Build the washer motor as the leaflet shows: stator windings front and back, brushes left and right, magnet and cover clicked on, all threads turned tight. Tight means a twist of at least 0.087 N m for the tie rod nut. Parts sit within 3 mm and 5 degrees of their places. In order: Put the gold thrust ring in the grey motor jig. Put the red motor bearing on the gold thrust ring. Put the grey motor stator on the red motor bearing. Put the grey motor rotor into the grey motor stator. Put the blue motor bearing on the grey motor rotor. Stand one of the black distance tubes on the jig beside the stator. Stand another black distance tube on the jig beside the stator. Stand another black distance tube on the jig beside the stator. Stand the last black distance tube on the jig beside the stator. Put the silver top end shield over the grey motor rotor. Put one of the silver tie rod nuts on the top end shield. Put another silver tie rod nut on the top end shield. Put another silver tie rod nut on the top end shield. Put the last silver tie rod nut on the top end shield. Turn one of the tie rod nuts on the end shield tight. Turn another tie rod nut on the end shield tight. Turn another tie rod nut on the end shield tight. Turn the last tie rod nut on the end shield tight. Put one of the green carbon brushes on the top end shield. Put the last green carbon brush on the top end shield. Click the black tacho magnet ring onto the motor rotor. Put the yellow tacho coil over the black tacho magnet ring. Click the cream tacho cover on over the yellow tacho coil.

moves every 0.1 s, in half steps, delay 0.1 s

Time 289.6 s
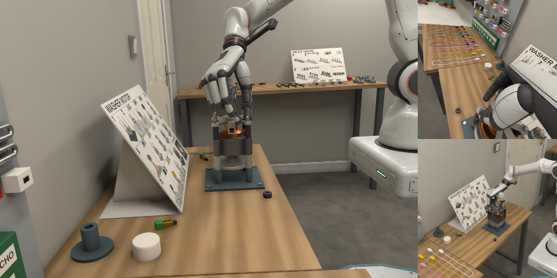C516 R518544456524594476428500431013t516540677i522586678m509562606r486557594l469556584e614443472

R537498537t505508499
R502498554t501502500
R472500534
R455502497t499499500
R469500462i500495499
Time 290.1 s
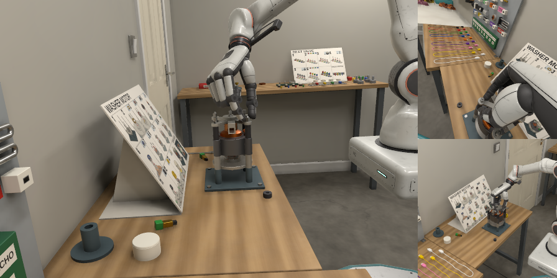C516 R520544462523594475427499431006t522547677i522588678m509562606r486557594l469556584e615442473

R501498448i499499500
R532496467
R552500504i500501500
R538500536t506508499
R504498552t502502500
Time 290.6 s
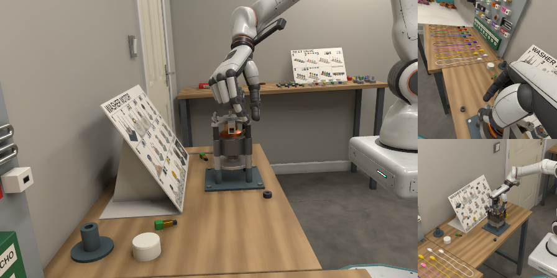C516 R523544457523594475428500431007t521546677i522586678m509562606r486557594l469556584e618442471

R472498534t500501500
R453500500t499499500i499494498
R467500463i500495499
R499500447i500499500
R532498467
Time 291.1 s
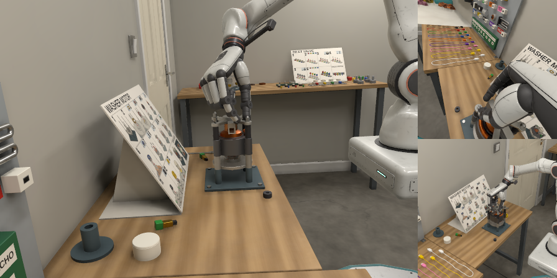C516 R517544457524594475428500431009t519543677i522586678m509562606r486557594l469556584e612443473

R552500504t506506499
R538498536t506508499
R502498554t501502500
R472500534
R455502497t499499500
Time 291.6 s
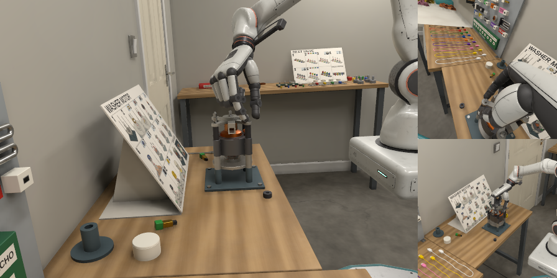C516 R522544462523594474427499431009t522547676i522593680m509562606r486557594l469556584e618442472

R469500462i500495499
R504498448i500499500
R534496468
R550500502t506505500
R535500536t506507500
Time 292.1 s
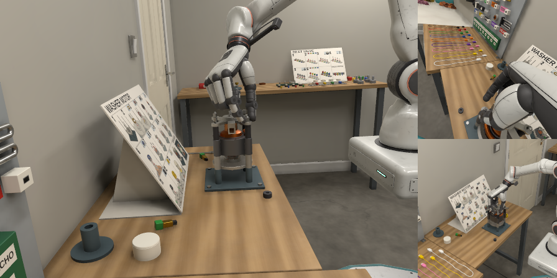C516 R521544455524594475428500431009t519543677i522586678m509562606r486557594l469556584e616442471

R502498554t502502500
R472500534t500500499
R455500497t499499500i500493498
R469500462i500495498
R502498447i500499499
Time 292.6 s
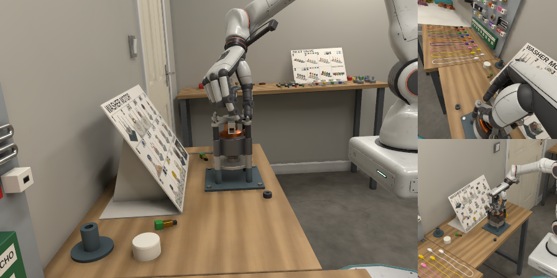C516 R517544460524594474428499431006t522546677i522586678m509562606r486557594l469556584e613443473

R534498468i500501500
R552500504t506505499
R539500534t508507499
R504498552t502502500
R479500535t500501500
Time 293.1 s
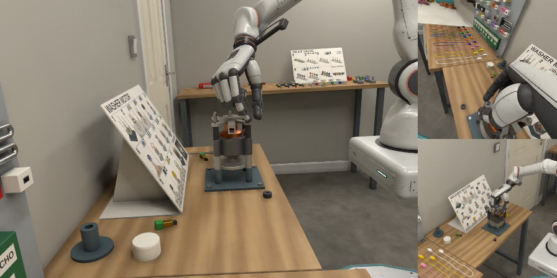C516 R524544459523594474427499431008t522547677i523589679m509562606r486557594l469556584e619441471

R480502500t498499500i499493499
R493500472502498501500i500493499
R501496476504494505500i500496499
R503496492507488510500i500499500
R504498498509482514500i500501500
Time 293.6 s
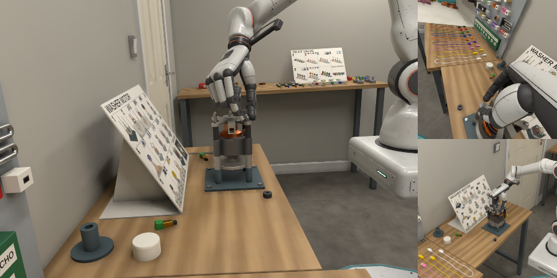C516 R520544458522595477430499429006t521546677i522585678m509562606r486557594l469556584e616442472

R505498496511478516500
R505498496510476517500
R505498496509476519500
R505498496509476519500
R505498496509478519500
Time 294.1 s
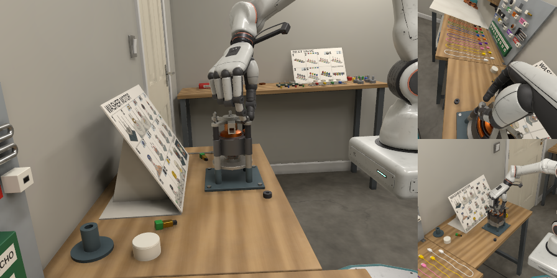C516 R520544458509599490447496415006t521546677i522586678m509562606r486557594l469556584e619441470

R507498498507480518500
R506498499504482515500
R503498500502486511500
R502500501502492507500
R502500501500496503500
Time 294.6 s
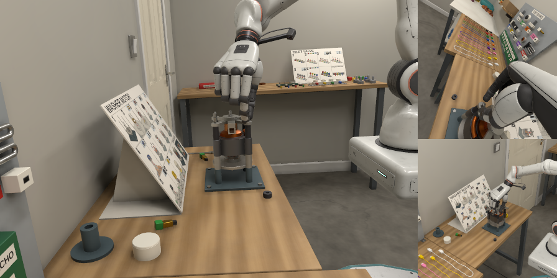C516 R521544458496600495463494407006t521546677i522586678m509562606r486557594l469556584e623441469

R502500501
R502500501
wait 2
Rt500505500i500496500
hold
Rt500505500i500496500
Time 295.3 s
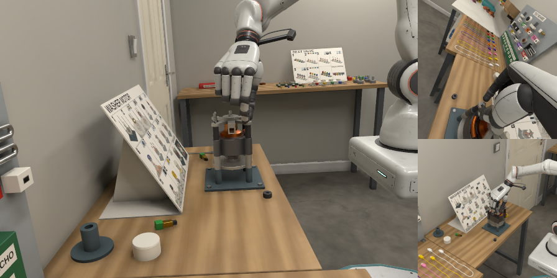C516 R521544458495600495464494407005t521547677i522585678m509562606r486557594l469556584e623441469

Rt500505500i500496500
Rt500499500i500496500
Rt500501500i500499500
Rt501511497i501491497m500500498r500500499l501500499
Rt502522493i503481493m500499495r500500496l501501496
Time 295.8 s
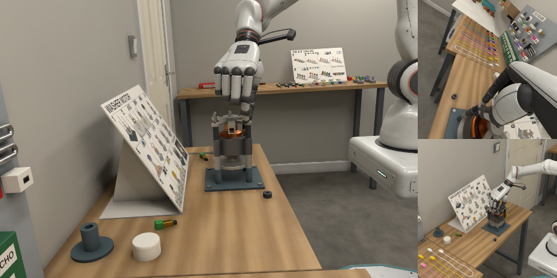C516 R521544458495600495464494407000t521550677i523580678m509562606r486557594l469556584e623441469

Rt503530488i505473488
Rm500500495r500500496l501501496
Rt505528489i505473488m500500495r500500496l501501497
Rr500500496l501501497
Rm500500496r500501496l500501497
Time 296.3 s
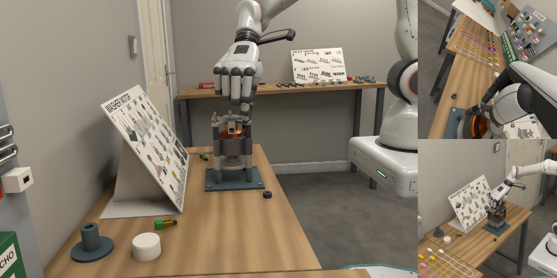C516 R520544458495600495463494407000t520554676i525579678m509562598r486557587l470557579e623441469

Rm500500496r500501496l500500497
Rm500500496r500501496l500501497
Rt506527489m500500496r499501496l500501497
hold
R504498498500502500500t507527489m500501497r499502498l500501498
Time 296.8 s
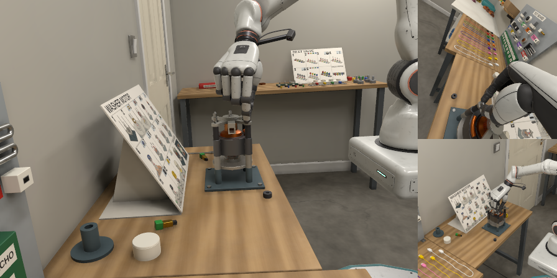C516 R520544458495600495463494407000t520554676i527579678m509562592r486558581l469559574e623441469

R504500498500520500500
R506500499498542499500m500502498r500502499
R507500498497554498500
R507500498497556498500t510526490r500502499
R507498498498558499500
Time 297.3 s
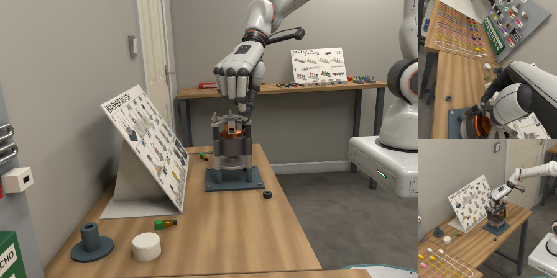C516 R520544458496600496436494424000t516557675i527577677m509564589r486560580l469560572e630440467

R508498496498556499500t514524491
R508500496498554499500t509522492
R508500496498550499500
R508500496498538499500
R507500498500520500500
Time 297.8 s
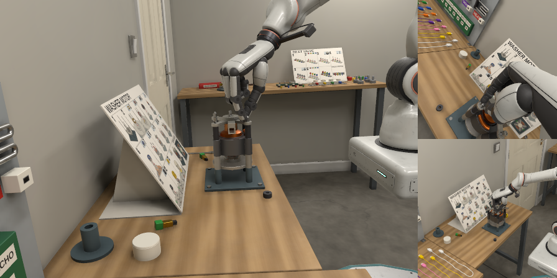C516 R520544458496600496407495464000t512564672i527576677m509564589r486561579l469560572e645440464

hold
hold
Rt511514495i500479491
Rt505506498i500491497
Rt500499500i501500500
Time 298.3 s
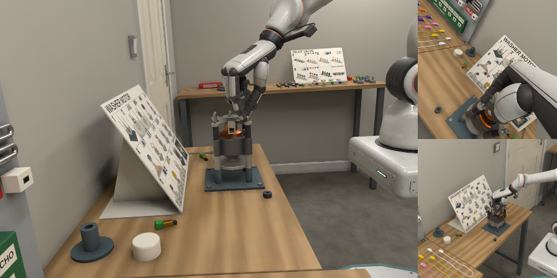C516 R520544458496600496405495468000t512564672i524576677m509564589r486561579l469560572e648441464

Ri502501500
Rt501498500i501501499
Rt502497500i501501499
Rt502493501i500503500m500500501r500500501l500500501
Rt507486504i498507501m500499507r500499502l500499502
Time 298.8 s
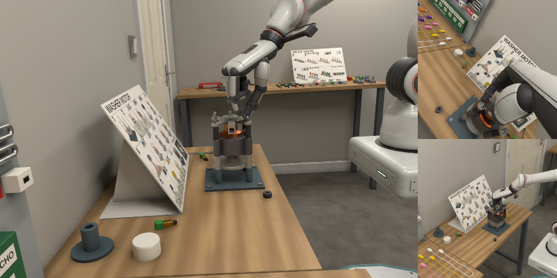C516 R521544458496600496405495468000t510563671i527580677m509564589r486561579l469560572e648441464

Rt511483505i496507501m500499508r500497508l501497507
Rt513484504i496504500m500500508r500498505l501498505
Rt507493502i499501500m500501506r500498509l501498507
R500498500t501500500i499500500m500501505r500499507l501499506
R500496500t498504500m500500503r500499506l501499505
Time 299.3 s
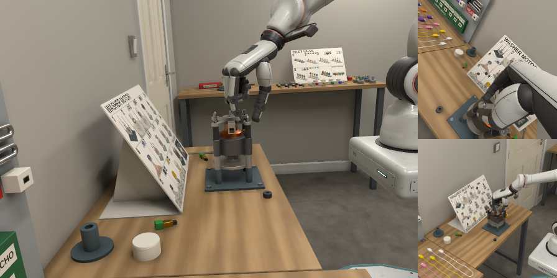C516 R521544458496600496405495468011t523543677i523587678m509563599r486558589l469556580e648441464

R502498501502484501500m500500503
R502498501500464503500l500500501
R500498500500456503500m500500502r500500501
R500500500502446501500m500499502
R500500500502436501500
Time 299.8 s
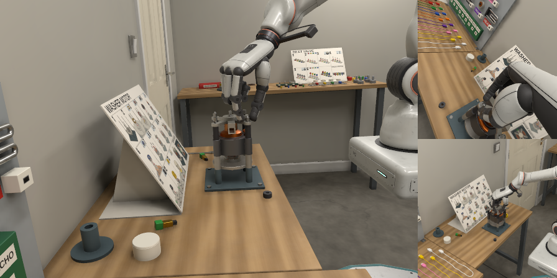C516 R521544458495600497417494444007t521547677i522587678m509563603r486557594l469556584e643440464

R499500502502430501500m500499502
R499500502502424501500
R500502500502440501500
R500502500501472498500
R502502501500494497500
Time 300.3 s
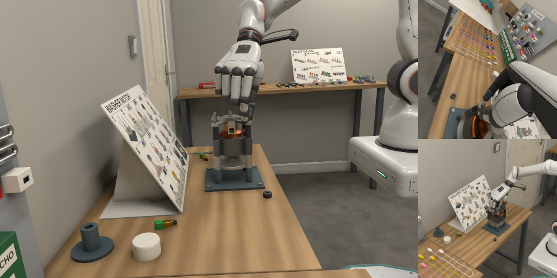C516 R521544458494600496463494407006t521547677i522587678m509562606r486557594l469556584e625440468

R502500501
hold
hold
Rt500506500i500496500
hold
Rt500506500i500495500
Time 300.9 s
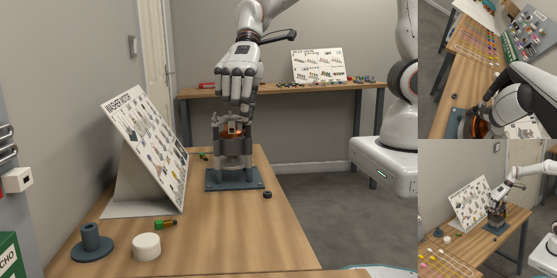C516 R521544458495600496463495407003t521549677i522585678m509562606r486557594l469556584e623441469

Rt500500499i500495500
Rt500500499i501495500
Rt500504499i500499500
Rt501510498i501495498m500500498r500500498l501500499
Rm500500496r500500497l501500498
Rt501510498i501494498m500500496r500500496l501500497
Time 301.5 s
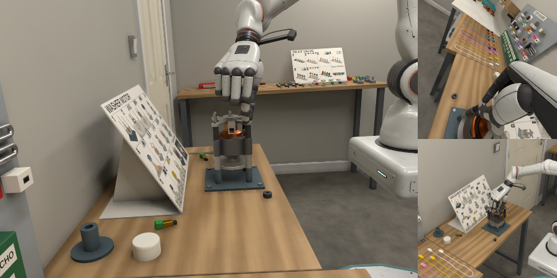C516 R521544458495600496463495407000t521551677i523581678m509562605r486557593l470556584e623441469

Rt501510497i501493497m500500496r500501497l500501497
Rt501511497i501492497m500500497r500501497l500501497
Rt501512496i501491497m500500497
Rt501512496i502490497r499500498l500500498
Rt501513496i502489497m500500498r499500498
Rt502514496i502488496m500500498
R501500498498512499500t502515495i502487495m500500498r500501498l501500499
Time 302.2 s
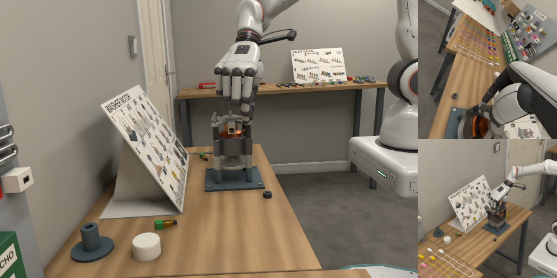C516 R521544458495600496463495407000t521552677i523580678m509562598r486558587l469557579e623441469

R500500500498536499500
R502498501498552499500t502518494i502486495m500500498r500501498l501501499
R503498500497558500500
R503498500497558500500t504519494i503485495m500500498r500501498l500501499
R502498501498558499500t505520493i503484494l500500499
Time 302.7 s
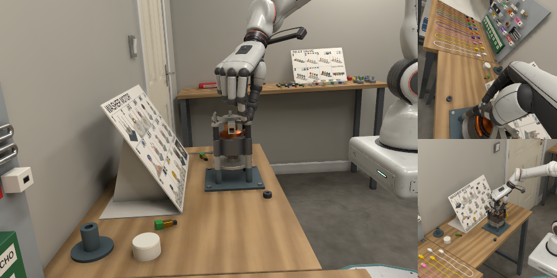C516 R521544458496600496434494425000t520552676i523579677m509563596r486559585l470558577e633440466

R500500500498556499500t506521493i503483493m500500498r500501498l500500498
R500500500499550502500
R502500501500544500500t507522493i502482493m500500498
R500500500500526500500t509523492i503481493r500500499
Rt509524492i503480492m500500498l501501499
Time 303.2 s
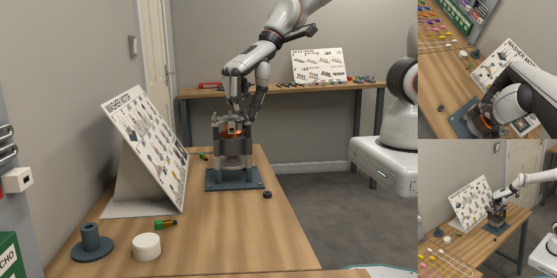C516 R521544458496600495406495465000t517554676i524578677m510563593r486560583l469558575e647441464

Rt510525491i503479491r500501498
R500500500502500501500
Rt511527490i504478491m500501499l500500499
hold
Rt508522493i503482493l500500499
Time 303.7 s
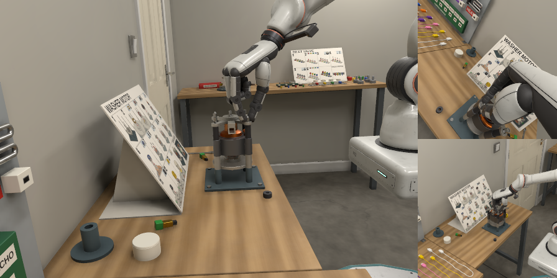C516 R521544458496600496405495468000t518554676i523578677m510563591r486561581l469559574e648441464

Rt502507498i501494498m500499500l501500500
Rt500499500i500501500m500499501
Rt500499500i500501500l500500501
Rt500498500i499502500
Rt500498500i499502500
Rt501495500i499505500m500500502r500499502l501499502
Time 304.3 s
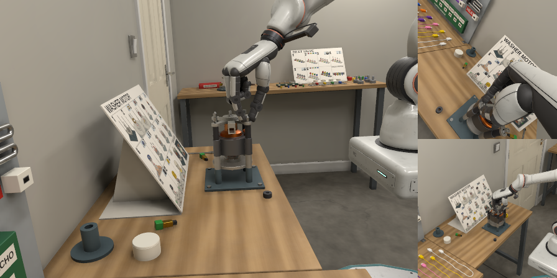C516 R521544458495600496405495468000t517551676i523580678m510563592r486561581l469559574e648441464

Rt503495500i499506500m500500503r500497505l501498505
Rt504495500m500496506r500496506l500500505
Rt503499500m499497507r500496505l500500505
Rm499499506r500498504l500500504
R502498501m499500503r500500503
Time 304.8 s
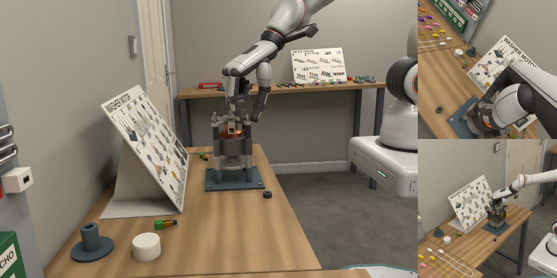C516 R521544458496600496405495468006t521545676i522586678m509560600r486556588l469558580e648441464

R502496501500498500500m500500503r500500503
R502498501500480500500m500501503r500500502l501499501
R500498500502462501500r500501502l501499501
R499500502500452503500i501500500m499501502r500501502l501499501
R499500502502444501500m499501502l500499501
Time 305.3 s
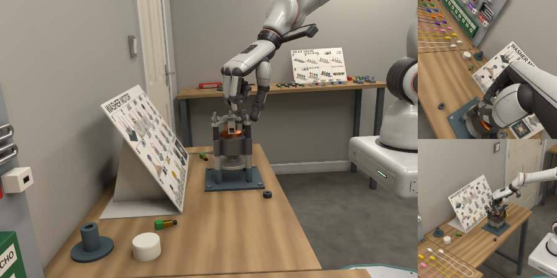C516 R521544458495600496413494451006t521546676i522587678m509561604r486556592l470556583e645440464

R500500500503434502500r499501501l500499501
R500500500502428501500
R500500500502424501500
R499500502500444500500
hold
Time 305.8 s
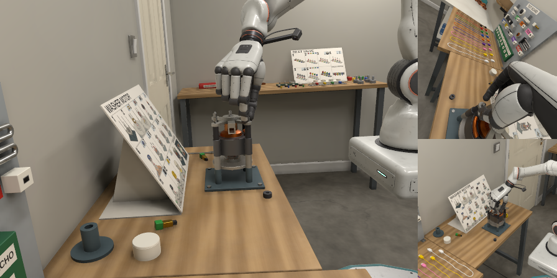C516 R521544457494600496459494409007t521546676i523587678m508562605r486557593l469555584e627440468

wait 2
R503500500500500500500
hold
Ri500501500
Rt500504500i500497500
hold
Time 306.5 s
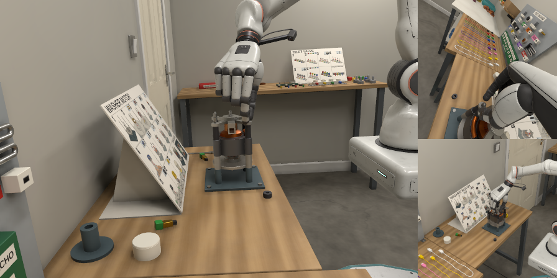C516 R521544458495600496463494407007t521546676i523587678m508562605r486557593l469555584e623441469

Rt500504500
Rt500504500i500496500
Rt500499500
Ri500496500
Ri500496500m501500500
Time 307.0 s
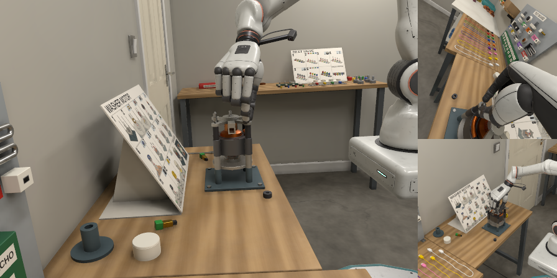C516 R521544458495600496463494407001t521550677i523582678m508562605r486557593l469555584e623441469

Ri500496500
Rt500502499i500499499
Rt501513496i501489495m500500497r500501498l501500498
Rt502523492i503479491m500499495r500500496l501501496
Rt503527490i505475489r500500496
Rm500500495r500500496l501501496
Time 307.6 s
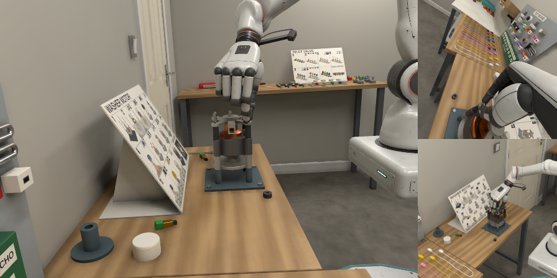C516 R521544457495600496463494407000t521551675i523578677m509562603r486557591l470556582e623441469

Rt504525491m500500495r500501496l501501497
Rm500500496r500501496l501501497
Rt506525491m500500496r500501496l500501497
Rt507525491m500500496r500501496l500501497
R500498500t508525491m500500496r500501496l500501497
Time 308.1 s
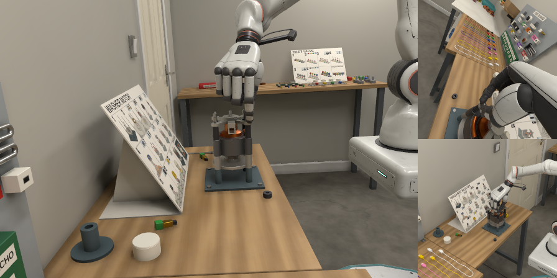C516 R521544458495600496463494407000t519553675i530575677m509561596r486558585l470558577e623441469

Rm500501496r500501496l500501497
R500498500500516500500
R500498500498540499500t508525490i497478490m500502498r499502498
R500498500498554499500
R499498502498558499500t510526490i500478490m500501499r499502499
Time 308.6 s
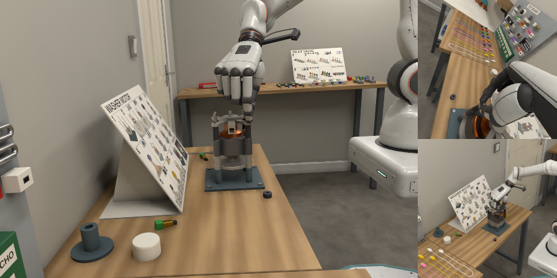C516 R521544458496600496450494413000t520552675i528575677m509563590r486559580l469559573e628440468

R499498504498558499500i504478491
R499498504500558500500
R499498504499554502500
R498498509499548502500t497518493i504478490
R498498509500540500500
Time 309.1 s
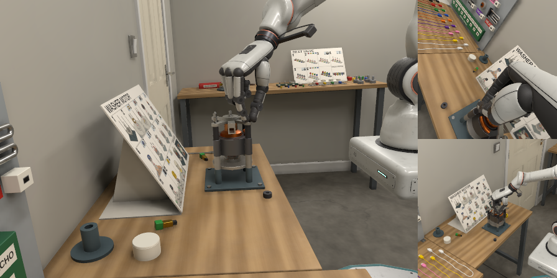C516 R521544457496600495413494451000t530558674i523576677m509564589r485561580l469559573e643440464

R498498509502522501500
R498498509503506502500t495516493i504478490
Rt494517493i504477490
Rt494519492
hold
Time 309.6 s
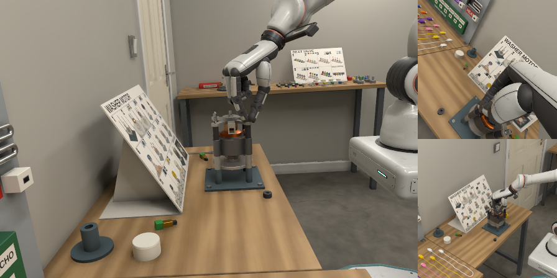C516 R521544457496600495405495469000t531559674i525574676m509564589r485561580l469559573e648441464

Ri497481491
Ri495481491
Rt490492503i489510502m500498512r500497510l501497509
Rt489488503i489514502m500499512
R497500510t490485503i494515502
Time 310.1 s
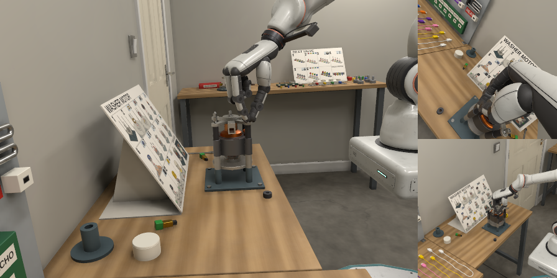C516 R521544457496600495405494469000t530559674i528574677m509563592r485560582l469558575e648441464

Rt491489501m499500507r500500503
Rt497497500i498502500r500500503l501500503
Rt501501500m500500503
Ri500499499m500500501r500500503
R502498501r500499502l500500501
